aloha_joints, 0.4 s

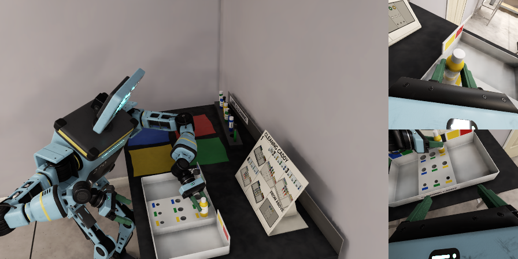R joints 120 87 -75 136 -91 50 -166, 468 -272 153, 61 48 -63, 62 -78 0, 110. L joints 126 16 -102 87 -144 45 -106, 696 -40 87, 78 -39 -49, -45 -90 0, 35. Torso joints 340. Base. Camera 1242 -1085 1216, -42 74 -53, 88 48 -2
[2.203, 0.277, -1.777, 1.519, -2.507, 0.789, -1.848, 0.32, 2.100, 1.514, -1.306, 2.366, -1.597, 0.876, -2.893, 1.00, 0.340, 0.000, 0.000, 0.000]

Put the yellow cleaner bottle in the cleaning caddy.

[2.193, 0.279, -1.784, 1.520, -2.520, 0.784, -1.838, 0.26, 2.178, 1.515, -1.389, 2.366, -1.596, 0.871, -2.893, 1.00, 0.341, 0.000, 0.000, 0.000]
